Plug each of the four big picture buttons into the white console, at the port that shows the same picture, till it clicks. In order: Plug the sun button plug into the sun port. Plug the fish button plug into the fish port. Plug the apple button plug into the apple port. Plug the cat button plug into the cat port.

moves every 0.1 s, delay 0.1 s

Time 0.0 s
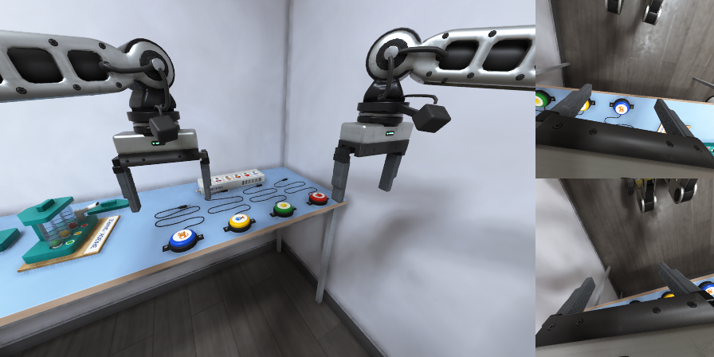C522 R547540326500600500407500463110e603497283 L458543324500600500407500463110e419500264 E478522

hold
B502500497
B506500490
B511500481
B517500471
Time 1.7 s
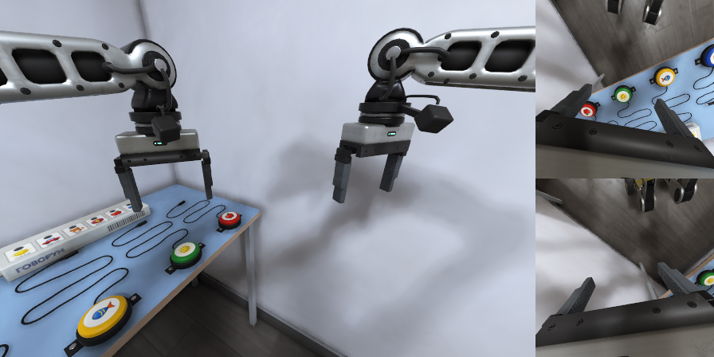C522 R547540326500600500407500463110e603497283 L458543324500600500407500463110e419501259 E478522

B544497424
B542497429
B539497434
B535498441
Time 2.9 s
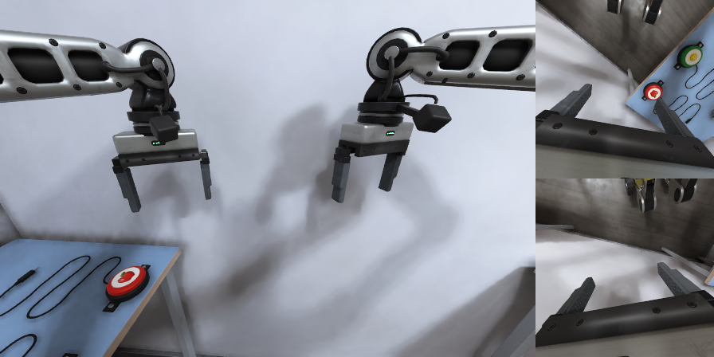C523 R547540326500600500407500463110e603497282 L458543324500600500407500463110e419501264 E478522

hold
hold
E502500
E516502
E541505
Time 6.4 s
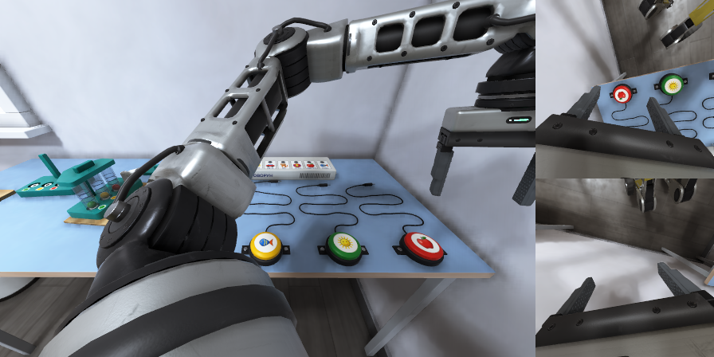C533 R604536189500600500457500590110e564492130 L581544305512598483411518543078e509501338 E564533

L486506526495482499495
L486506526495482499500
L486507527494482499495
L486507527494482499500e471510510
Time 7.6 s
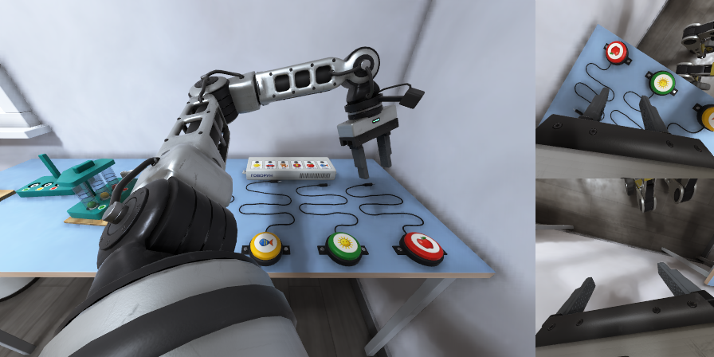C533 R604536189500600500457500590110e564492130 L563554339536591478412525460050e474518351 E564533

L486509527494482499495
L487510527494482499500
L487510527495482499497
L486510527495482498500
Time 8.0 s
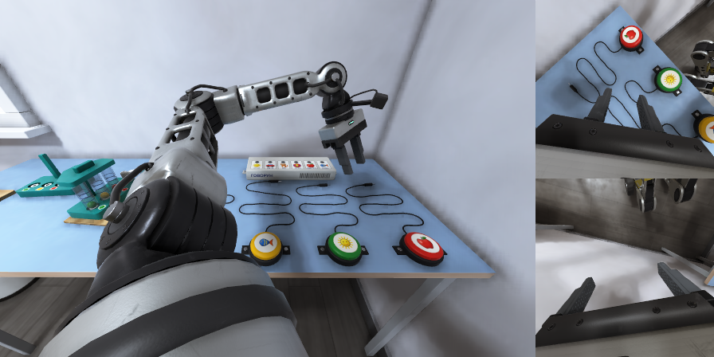C533 R604536189500600500457500590110e564492130 L557558351543588481426522436042e465524351 E564533

L486510527495482498500
L486511527495482499500
L487511527495482499500
L487512527494482498500
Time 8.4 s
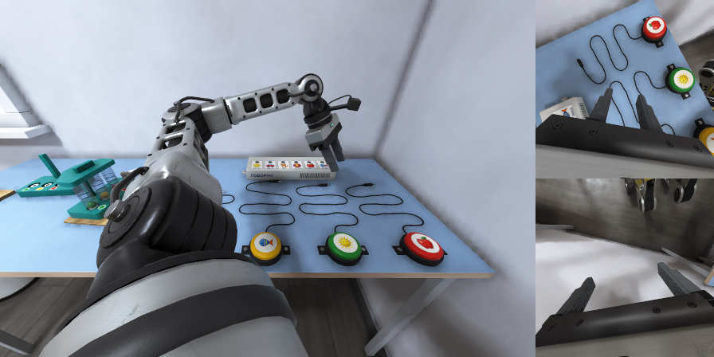C533 R604536189500600500457500590110e564492130 L551562362549586487446518417042e458530350 E564533

L487512526494482498500
L486513526495482499500
L486513526495482499500
L487513526495482498500
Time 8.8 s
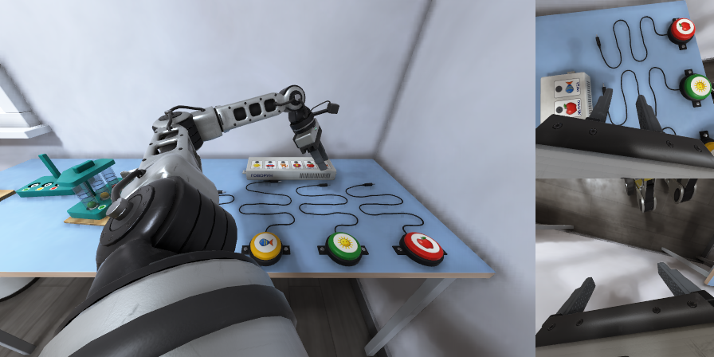C533 R604536189500600500457500590110e564492130 L546568374554584493471511405042e452534348 E564533

L488513524495482498500
L489512521495482499500
L491509517495483499500
L494506512496486499500
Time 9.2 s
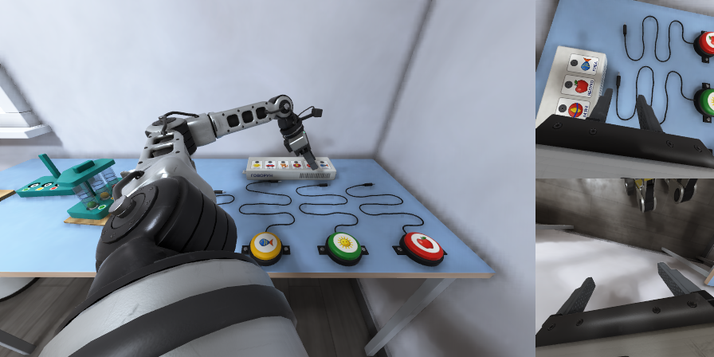C533 R604536189500600500457500590110e564492130 L541573383557582501497504400042e448537346 E564533

L496504507497491499500e497505498
Le499504498
L500501501500499500500
hold
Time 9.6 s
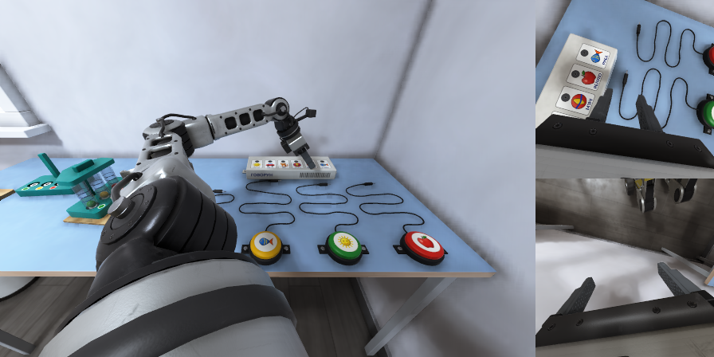C533 R604535189500600500457500590110e564492130 L539574386557582505508500400042e447538346 E564533

hold
L504503500500500500493
L508506500500500500485
L515513501
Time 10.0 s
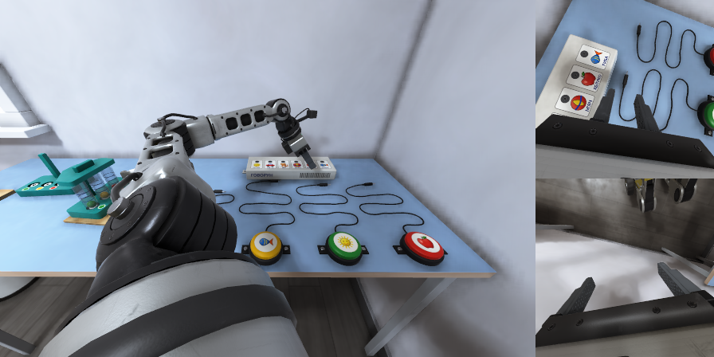C533 R604535189500600500457500590110e564492130 L541575386557582505509500400027e448538346 E564533

L521518501500501500493
L523524501
L522526502500501500500
L517528501
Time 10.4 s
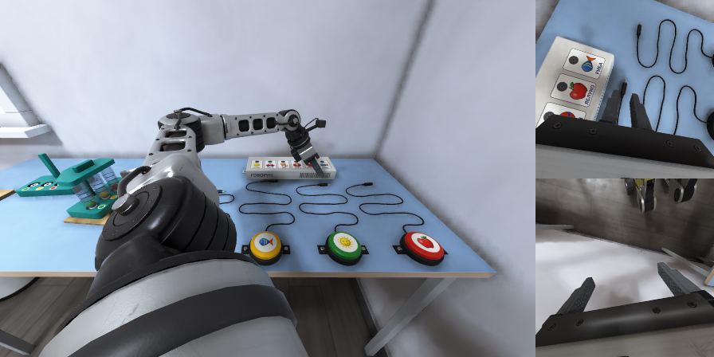C533 R604535189500600500457500590110e564492130 L549583387557582504508500400020e454534349 E564533

L512527501500501500500
L507523501
L504518500
L502512500
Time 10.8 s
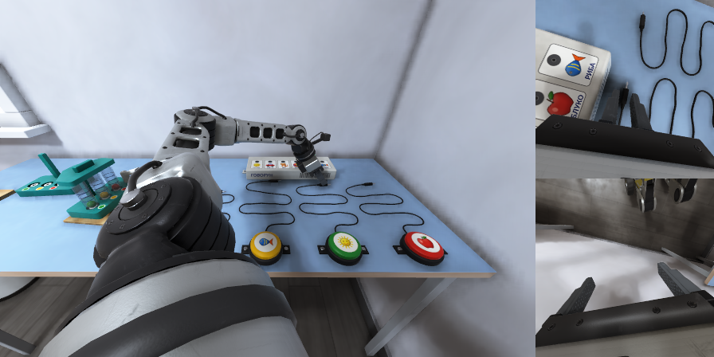C533 R604535189500600500457500590110e564492130 L554594387557582504506500400020e461533351 E564533

L500507500500501500500
L500503500
hold
hold
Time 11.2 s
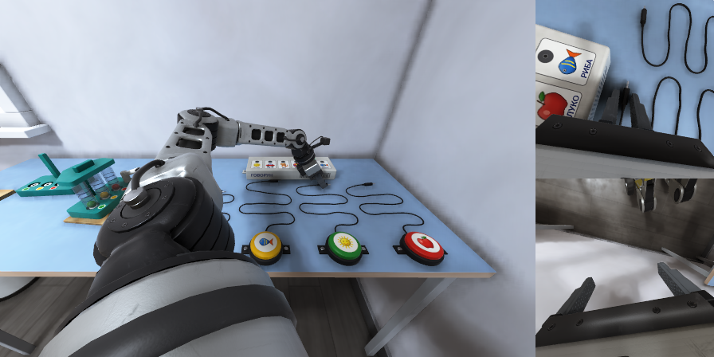C533 R604535189500600500457500590110e564492130 L554596387557582503506500400020e462534351 E564533

L500501500500500500480
hold
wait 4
L500497499
L500493499502502501500
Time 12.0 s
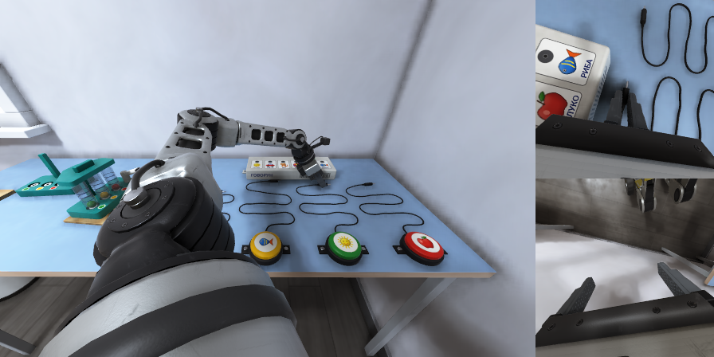C533 R604535189500600500457500590110e564492130 L554596387557582503506500400011e462534351 E564533

L499484498505505503500
L495478498508508506500
L491475499510511507500
L488476499512512508500
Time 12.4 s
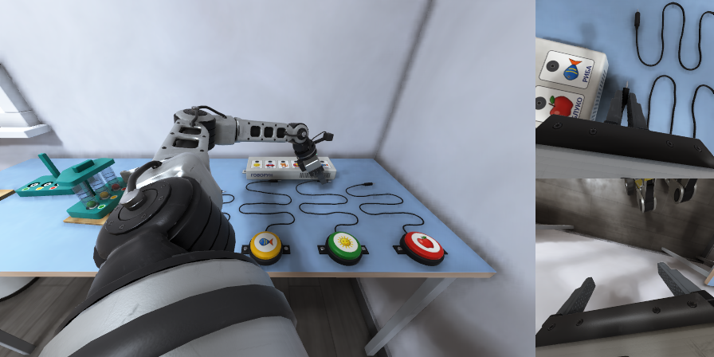C533 R604535189500600500457500590110e564492130 L553591386554584505499507400011e460533351 E564533

L485478499512513509500
L482480499512513509500
L480482500512513509500
L478484500512513509500
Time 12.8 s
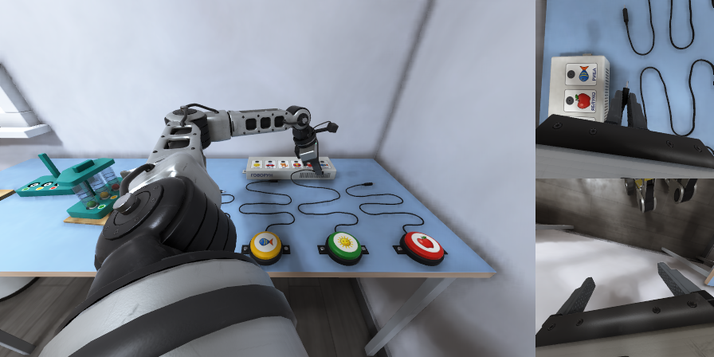C533 R604535189500600500457500590110e564492130 L547581386544589511478523405011e457533350 E564533

L477486501512513508500
L475489502512513508500
L474490503513513509500
L474492503513512509500
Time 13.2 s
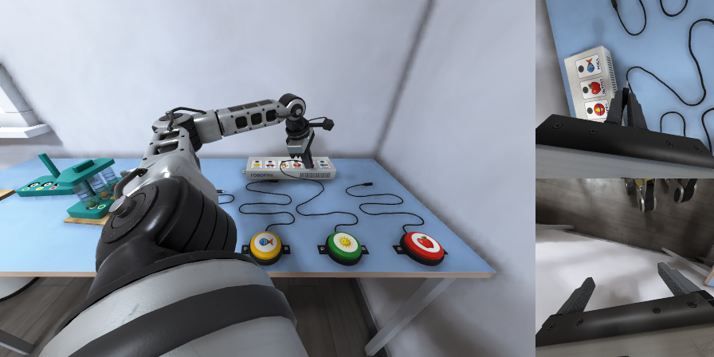C533 R604535189500600500457500590110e564492130 L537575386537591520458535417011e451535348 E564533

L474493503512512509500
L473494504512513509500
L473495504512513509500
L473495505512513509500
